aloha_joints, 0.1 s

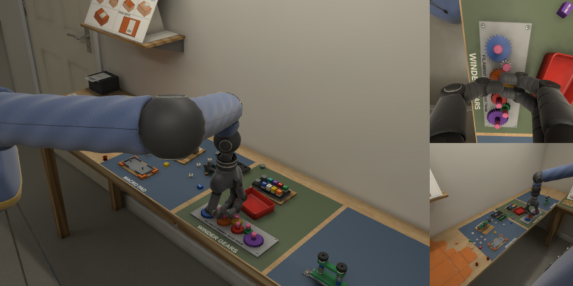R joints 106 49 -120 108 -70 4 127, 718 -339 836, 0 0 -100, 94 33 0, 0, tips 0 -7 152, 15 6 157, -15 7 158. Torso joints 647. Base. Camera 224 -1320 1699, 37 79 -49, 91 -42 1
[1.843, 0.860, -2.093, 1.886, -1.224, 0.068, 2.224, 0.00, 0.000, -0.007, 0.152, 0.015, 0.006, 0.157, -0.015, 0.007, 0.158, 0.647, 0.000, 0.000, 0.000]

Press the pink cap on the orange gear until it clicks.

[1.821, 0.854, -2.099, 1.874, -1.207, 0.055, 2.217, 0.00, 0.000, 0.002, 0.149, 0.015, -0.003, 0.153, -0.015, -0.004, 0.153, 0.645, 0.000, 0.000, 0.000]
